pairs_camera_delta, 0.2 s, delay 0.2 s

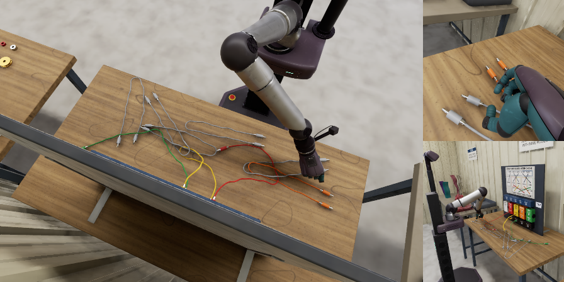R 415 114 982, 38 27 88, 18 92 -36, 12, tips 18 28 106, 17 67 108, 6 44 74, -10 41 66, -22 39 60. Base. Camera 998, 0 -37 -93

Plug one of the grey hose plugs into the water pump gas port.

position x=+7 y=+3 z=+6 rotation rx=-0.3 ry=+0.9 rz=+1.2 thumb thumb_x=+0 thumb_y=+0 thumb_z=+0 index index_x=-1 index_y=+0 index_z=+0 middle middle_x=+0 middle_y=+0 middle_z=+0 ring ring_x=+0 ring_y=+0 ring_z=+0 little little_x=+0 little_y=+0 little_z=+0 | base forward=+0 left=+0 turn_left=+0.0
